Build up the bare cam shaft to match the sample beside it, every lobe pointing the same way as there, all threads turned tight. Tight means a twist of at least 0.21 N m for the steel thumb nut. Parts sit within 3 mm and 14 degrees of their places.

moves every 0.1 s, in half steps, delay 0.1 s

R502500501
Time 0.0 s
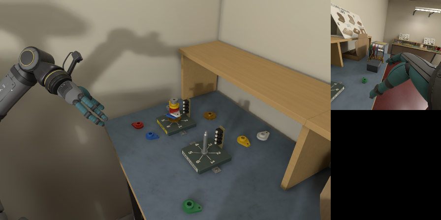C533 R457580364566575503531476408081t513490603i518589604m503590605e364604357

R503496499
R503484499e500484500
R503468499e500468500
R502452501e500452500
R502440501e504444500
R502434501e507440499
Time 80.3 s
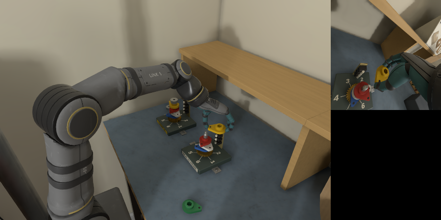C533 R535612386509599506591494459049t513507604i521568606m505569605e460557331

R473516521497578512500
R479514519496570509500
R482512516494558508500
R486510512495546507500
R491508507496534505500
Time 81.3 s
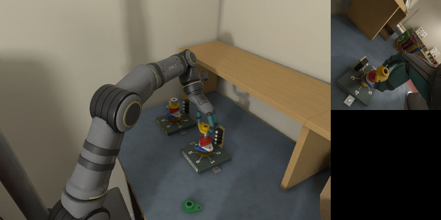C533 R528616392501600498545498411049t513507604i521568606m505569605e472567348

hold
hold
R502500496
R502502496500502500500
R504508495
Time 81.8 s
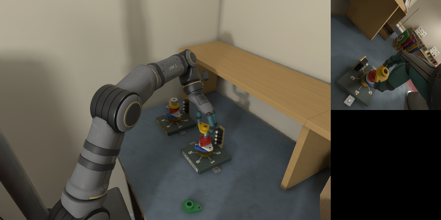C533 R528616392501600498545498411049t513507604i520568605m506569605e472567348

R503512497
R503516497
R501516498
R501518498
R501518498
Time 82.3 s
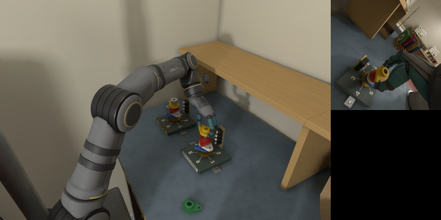C533 R528619392501600498544498410049t513507604i520568605m506569605e472567348

R501520498
R501518498
R501516498
R501510498
R501506498
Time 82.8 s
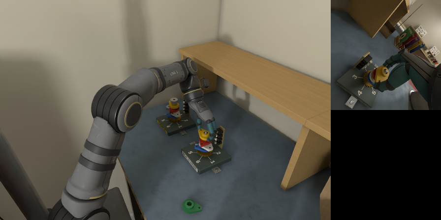C533 R528623392501600498544498410049t513507604i520568605m506569605e472568349

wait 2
Rt500510500i499495500m500495499
Rt500504500i500498500m500498500
Rt500499500i500501500m500501500
R501500498t500499500i500501500m500502500
R501498498t500499500i500502500m500502500
R500492500t500498500i500503500m500502500
R498480504503496499500t500495500i500507500m500506500
R495464511506488496500t500504500i500498500m499497500
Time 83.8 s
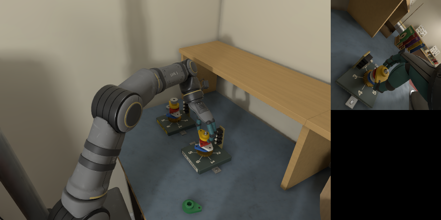C533 R528623392501600498544498410055t513503604i520571605m506571605e472567348

R488444528512476492500t500506500
R480428546519462486500t500506500i500496500
R470418570523448482500t500501500i500500499m500499500
R465418587524436480500t500505500i500497500m500497499
R458430602522430479500t500502500i500499500m500499500
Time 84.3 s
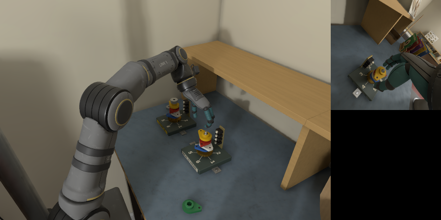C533 R523608403509599513569503427048t513508604i520569605m505568605e465562344

R456446612519430480500t500504500i500498500m500498500
R455466620517430481500t500501500i500501500m500501500
R454484626512430483500i500501500
R456508627507430483500
R457526625503432484500
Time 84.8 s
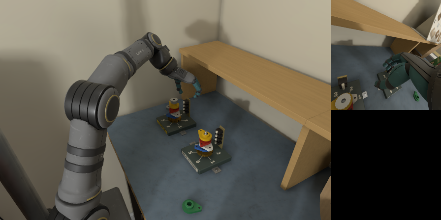C533 R514600430511595529596497472045t513511604i520568605m505568605e462562345

R457548621497432486500
R459564615493432486500
R460580607486432487500
R464592598481432489500
R467604586475432493500
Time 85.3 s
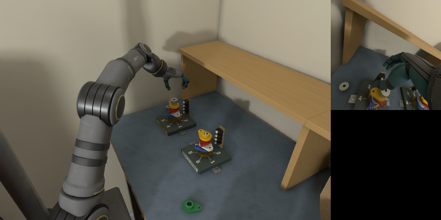C533 R505612452507596528598488518045t513511604i520569605m505568605e464569356

R472610575472432494500
R478608560470438498500
R482598547470446500500
R487576531475460502500
R492554518480472502500
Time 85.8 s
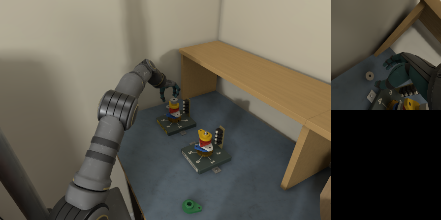C533 R499634467501600508579494561045t513511604i520569605m505568605e469584368

R496532509488484502500
R498518504493490501500
hold
hold
hold
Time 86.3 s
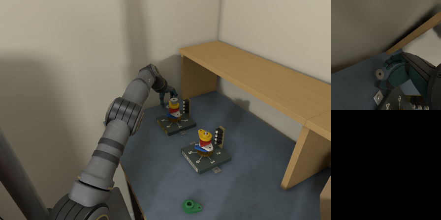C533 R498640468500600500571500570045t513511604i520569605m505568605e470588370

R502504501
R502510501
R504518502
R504522502
R504522502
R502520501
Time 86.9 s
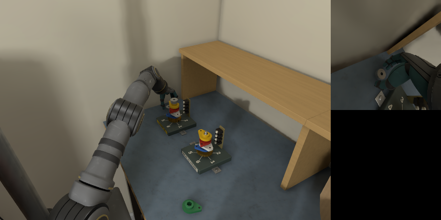C533 R498643469500600500572500570045t513511604i520569605m505568605e470590371

R502514501
R501510498t500503500i500497500m500497500
Rt500505500i500495500m500495500
Ri500495500
Rt500504500i500495500m500495500
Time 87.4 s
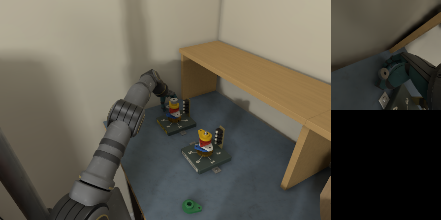C533 R498646469500600500572500570039t513514604i520565605m505565605e470590371

Rt500504500i500495500m500495500
Rt500504500i500495500m500495500
Rt500504500i500495500m500495500
Rt500504500i500495500m500495500
Rt500505500i500495500m500495500
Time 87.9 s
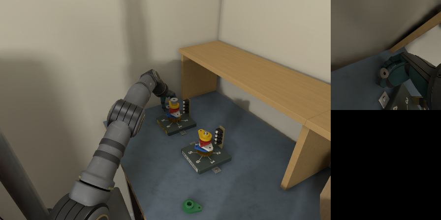C533 R498646469500600500572500570028t513518605i520558605m505558605e470590371

Rt500501500i500495500m500501500
Rt500502500i500499500m500499500
R503498499t500507498i499498499m500497499
R503494499t501513497i499496498m500494498
R503478497505500498500t501513497i499495499m500494498e507488490
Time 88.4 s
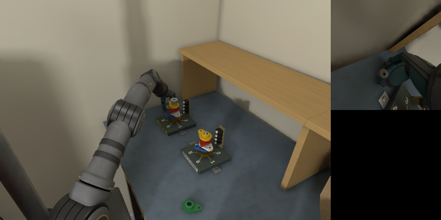C533 R498646469500600500572500570024t513520604i520555605m505556605e470591371

R506458496512500497500t500510498e509470478
R511430490522500494500t500509498
R517406486531500494500
R526388476535500494500t500510498
R533380464535500494500t501512497
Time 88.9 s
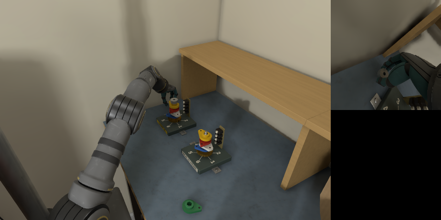C533 R501634468503599513571488569024t513520604i520555606m505556605e472579363

R541382450531500494500t501513497i499494498m500493498
R546390435527502492500t501514497
R553408418520502493500m500493497
R556426405512502492500
R559448393506502492500
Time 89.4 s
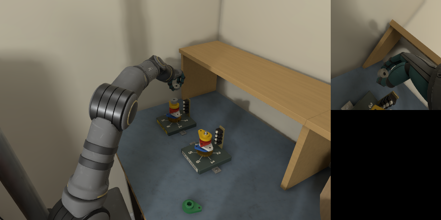C533 R510610456508594534571470564023t513520604i520555605m506556605e469564344

R559466384499502491500
R559484377492502492500
R556496376487502494500
R551504381483502495500
R546506387480502496500
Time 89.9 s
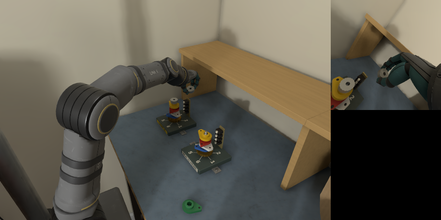C533 R522605431514594531570468564023t513520605i520555605m506556605e461556328

R539506406482502497500
R530504426486502498500
R518502453489500500500t501512497i500495498m499494498
R510502472493500501500t501510498i500496499m499495499
hold
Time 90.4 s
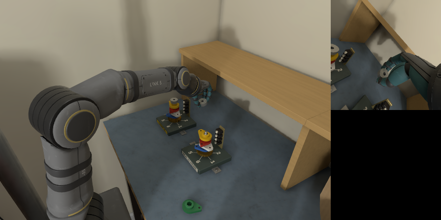C533 R529606413516596520570474567023t513520605i520555605m505556605e456555324

hold
Rm500495498
hold
hold
B496500500
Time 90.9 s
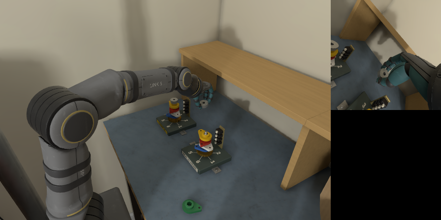C533 R529606413516597520570475567023t513520605i520555605m505556605e456555324

B485500500
B473501500
B470501500
B480501500
R504500500
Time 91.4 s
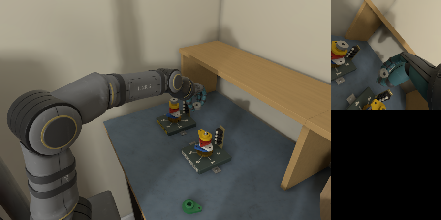C533 R520606408516597520570474567023t513520605i520555605m505556605e447555320

Rt500511498m500494498
Rt500512497i499495498
Rt501514496i499494498m500493497
hold
hold
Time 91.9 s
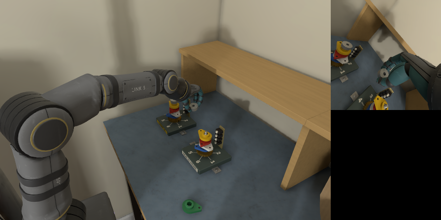C533 R520606408516597520570475567023t513520604i520555605m505556605e447555320

R501498494499494497500t501513497
R500498485499486493500
R500500474499472487500
R504502465497460481500
R510506461492448477500
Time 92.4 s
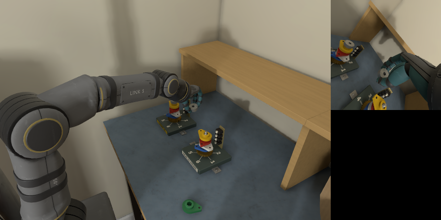C533 R520606406519596521561472574023t513520604i520555605m505556605e444554318

R513508460489438476500
R516510463486428477500
R519512467483422479500
R521514472479420482500t500509498i499496499m500495498
R522516475475420487500t500511498
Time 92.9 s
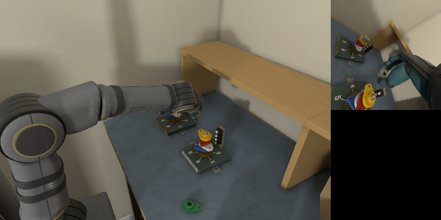C533 R523609398524595522514474596023t513520604i520555605m505556605e450555318

R521516476473420491500t500512497i499495499m500494498
R520516478472420494500t501514497m499493498
R517514481471420501500i500494499
R516514483470420504500
R515514485472422510500i499494498
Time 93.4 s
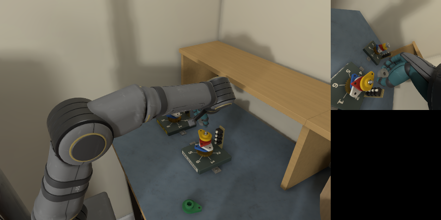C533 R526612393517597515455494589023t513520604i520555605m505556605e470563322

R514514487473426512500
R512512488477436514500
R508508491481448514500
R506506492486464512500
R502502494492478509500
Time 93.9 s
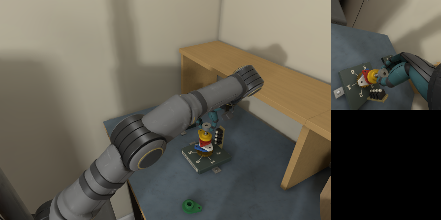C533 R529615390503600503418501558023t513520604i520555605m505556605e487581334

hold
R499498497
hold
R501498498500500500500
hold
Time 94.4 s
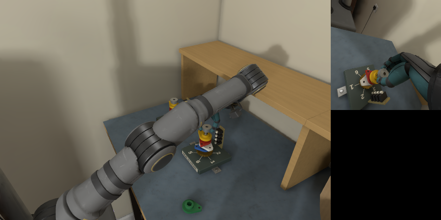C533 R529615389500600500415500552023t513520604i520555605m505556605e489585336

hold
hold
R498500499
R497502501t500513497
R497504501
R499506502
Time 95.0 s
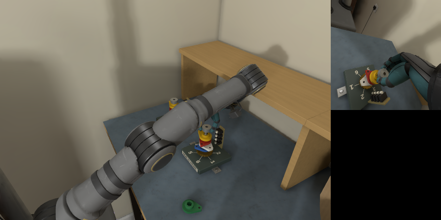C533 R528616390500600500414500552023t513520604i520555605m505556605e489585336

R500508500
R501510498
R501508498
hold
hold
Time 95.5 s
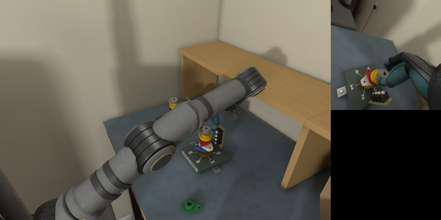C533 R528618390500600500414500552023t513520604i520555605m505556605e489584336

R501500498
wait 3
R500500500500524500500t500515496i499493498m500491496
R500498500500550500500
R500498500500588500500t500516496
R499498502500616500500
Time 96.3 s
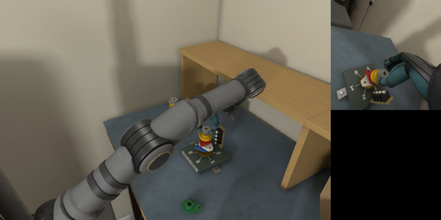C533 R528618390500600500425500566023t513520604i520555605m505556605e484576330

R499498502500636500500
R499500502500642500500
R502500501500642500500
R502500501500640500500
R503500499501632498500
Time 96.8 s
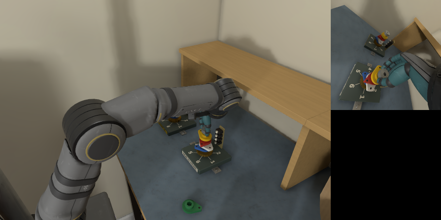C533 R528618391499600499515501599023t511520604i520554605m505556605e461558322

R503500499501622498500
R503500499501612498500
R502500501500610500500
R502500501498610499500t503515496
R503500499498618499500
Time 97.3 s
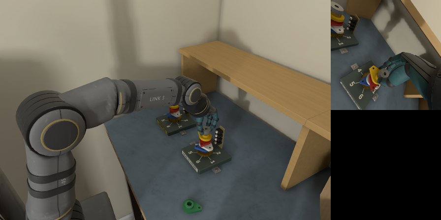C533 R528618391499600501586501551023t511521604i520555605m505557605e451556323

R504500500496630498500
R504500500497638497500
R504500500497644497500
R503500497496644498500
R503500497496642498500
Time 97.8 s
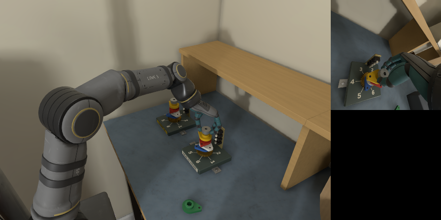C533 R529618391500600501585501447023t512521604i520555605m505557605e459563338

R501500498496624500500
R501500498497600501500t502513497i499494499m500492498
R499500497497564501500t501506499i500498500m500497499
Rt500499500i500501500m500500499
R498500499498492499500m500501500
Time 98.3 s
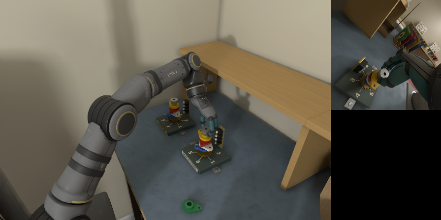C533 R529618390500600501534501406024t512520605i520555605m505557605e469577353

R496500498500458500500t501498500i500502500m500501500
R496500498500418500500t501498500i500502500m500502500
R498500499499388502500t500496500i500505500m500504500
R498498499500366500500t500496500i500506500m500504500
R499498497500358500500t500498500
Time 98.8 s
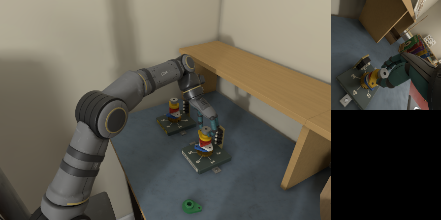C533 R529618390500600500574500432032t512516605i520560605m505561605e460564341

R499500497500356500500i500502500
R499500497500358500500t501500500m501501500
R501500498502366501500
R503498499503378499500
R504498500503386499500
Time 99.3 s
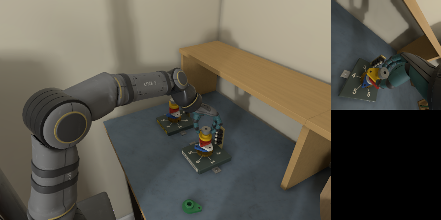C533 R528618390499600499595501530036t513515605i520563605m506563605e451556323

R504498500503390499500
R504500500502390501500
R504500500502384501500
R504498502502372501500
R503498503504362502500
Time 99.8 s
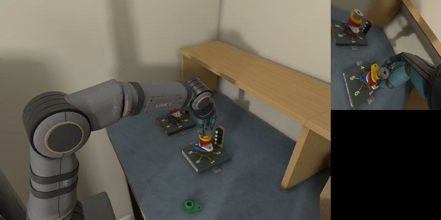C533 R528618390501600498532501595036t513515605i520563605m506563605e459558322

R501498503503356503500
R502500501503354503500
R503500499501356503500
R503502497501372503500
R502502496499396502500t500501500m500499500
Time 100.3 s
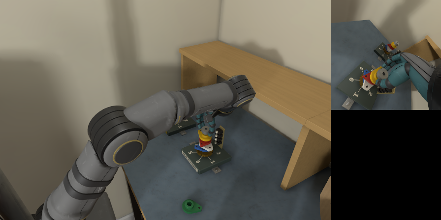C533 R529618391500600500440500580036t513515605i520563605m506563605e483575330

R500502496500430500500t500505500i500495500m500495500
Rt500505500
Rt500505500i500495500m500495500
Rt500504500i500495500m500495500
Rt500499500i500495500m500495500
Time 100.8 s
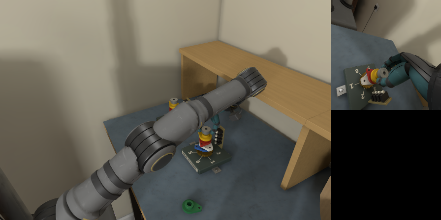C533 R529618390500600501414500551027t513519605i520558605m506558605e489585336

Rt500504499i500499499m500498499
Rt501511498i499497499m499496498
R503500499t501517495i499494498m499494497
R500500500500514500500t501517495i499493498m499493497
R500498500500538500500i499492498m500492497
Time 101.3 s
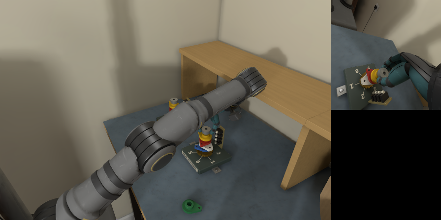C533 R529618390500600500414500551024t513521604i520557605m505557605e489584336

R500498500500572500500t501516496
R500498500500606500500i499492498
R500498500500630500500
R500498500500640500500t501512498i499495499m500495499
R500500500500644500500t501512497
